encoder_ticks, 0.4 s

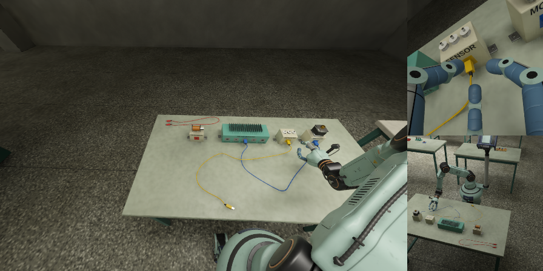R joints 51 49 115 125 62 -15, 480 -345 102, 91 -2 -41, -37 -46 -81, 32, tips 0 -24 146, 21 12 147, -21 12 146. Torso joints 309. Base. Camera 45 211 736, 62 1 -78, 1 -100 0
2628,2610,3358,3467,2750,1883,32,0,-24,146,21,12,147,-21,12,146,309,0,0,2048

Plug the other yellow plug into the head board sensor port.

2631,2605,3362,3463,2750,1884,32,0,-24,146,21,12,147,-21,12,146,309,-1,1,2048
